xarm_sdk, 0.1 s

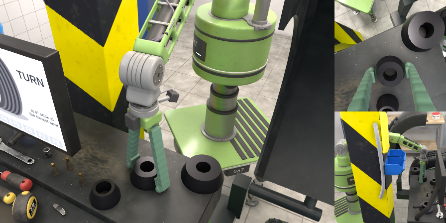R 566 581 972, 0 0 -100, -49 87 0, 99. Camera 670 1126 1606, -22 -76 -61, -96 28 1
arm.set_servo_cartesian([566.0, 580.5, 972.4, 179.9, 0.1, -150.5])
arm.set_gripper_position(600)

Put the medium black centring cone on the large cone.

arm.set_servo_cartesian([566.0, 580.5, 973.4, 180.0, 0.1, -150.5])
arm.set_gripper_position(544)
